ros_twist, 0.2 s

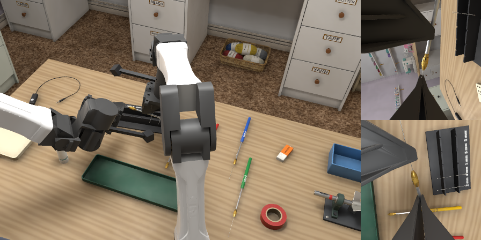R 436 -80 927, 10 17 -98, 99 9 12, 3. L 425 -20 941, 96 17 -22, -26 33 -91, 0. Camera -261 -332 1642, 68 15 -71, 23 -97 2

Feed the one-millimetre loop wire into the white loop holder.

right_twist: {linear: {x: 0.007, y: -0.005, z: -0.001}, angular: {x: -0.02, y: -0.01, z: -0.06}}
right_gripper: {position: 0.000}
left_twist: {linear: {x: 0.011, y: -0.012, z: -0.003}, angular: {x: -0.03, y: -0.01, z: 0.02}}
left_gripper: {position: 0.000}
